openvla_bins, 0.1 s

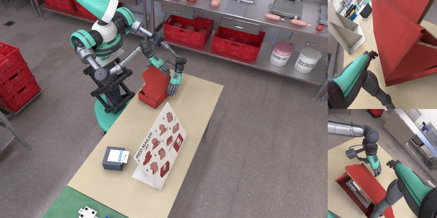R -45 -267 1629, -11 61 78, 94 32 -12, 96, tips 15 -36 106, 21 129 107, 4 130 108, -13 131 104, -31 124 85. L 74 -165 1784, 5 55 83, 44 -76 47, 96, tips 16 36 106, 21 -130 107, 4 -130 108, -12 -131 104, -31 -125 83. Base. Camera 2119, 1 -64 -77

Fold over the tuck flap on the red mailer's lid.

123 132 140 128 128 128 255 128 128 128 128 128 128 128 128 128 128 128 128 128 128 128 126 127 128 128 128 128 255 128 128 128 128 128 128 128 128 128 128 128 128 128 128 128 128 128 128
